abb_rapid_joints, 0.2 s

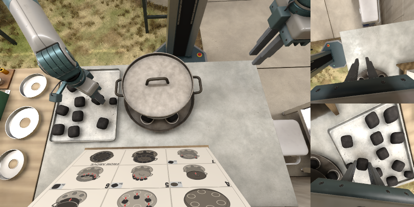R joints 91 65 -103 97 89 -78 64, 580 -468 851, 0 0 -100, -52 -85 0, 43. L joints 96 32 -81 114 -81 99 -8, 527 114 1026, 0 0 -100, 100 -1 0, 27. Torso joints 669. Camera 824 -205 1426, -34 -2 -94, 2 100 -3
T_ROB_R: MoveAbsJ [91.3,65.2,-103.0,97.4,88.9,-77.8,63.7], vmax, fine, tool0;
T_ROB_R: g_MoveTo 43.2;
T_ROB_L: MoveAbsJ [95.6,32.2,-80.7,113.8,-81.0,99.1,-7.8], vmax, fine, tool0;
T_ROB_L: g_MoveTo 26.7;
Set_torso [669.4];

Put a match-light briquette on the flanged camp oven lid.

T_ROB_R: MoveAbsJ [96.8,64.6,-99.9,100.1,91.7,-85.5,66.2], vmax, fine, tool0;
T_ROB_R: g_MoveTo 40.7;
